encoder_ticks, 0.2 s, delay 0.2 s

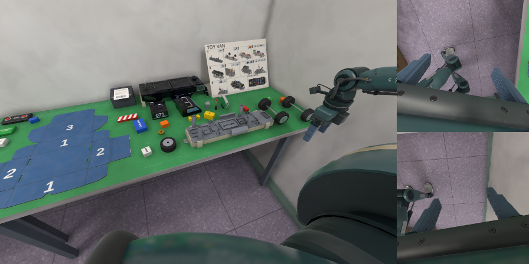R joints 15 107 -41 91 -72 66 -16, 311 -604 117, 0 -1 -100, 8 -100 1, 83. L joints 93 94 -83 130 -84 98 -83, 298 378 197, -1 0 -100, 87 -49 -1, 110. Torso joints 386. Base. Head -25 43. Camera 105 -35 520, 67 -31 -68, -42 -91 0
2224,3270,1580,3082,1225,2795,1868,83,3109,3113,1099,3528,1096,3165,1108,110,386,0,0,2048,1764,2535

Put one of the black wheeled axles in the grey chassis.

2217,3265,1584,3074,1218,2795,1889,83,3109,3110,1100,3529,1095,3167,1110,110,386,0,0,2048,1764,2535
